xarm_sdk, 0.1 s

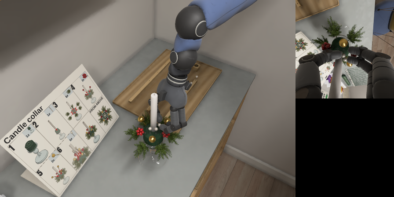R 648 -229 217, 7 26 -96, -95 32 2, 15, tips 0 -20 159, 15 18 160, -15 18 160. Base. Camera 400 226 898, 38 -57 -73, -83 -56 0
arm.set_servo_cartesian([648.5, -229.1, 216.8, 178.7, 15.5, -109.1])
arm.set_gripper_position(84)
arm.move_thumb(0.0, -19.7, 158.7)
arm.move_index(15.2, 18.0, 159.6)
arm.move_middle(-15.2, 17.7, 159.9)
base.move(0.0, 0.0, 0.0)

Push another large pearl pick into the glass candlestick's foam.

arm.set_servo_cartesian([649.2, -229.6, 218.3, 179.1, 15.3, -110.5])
arm.set_gripper_position(86)
arm.move_thumb(0.0, -19.5, 158.8)
arm.move_index(15.2, 18.1, 159.5)
arm.move_middle(-15.2, 17.9, 159.8)
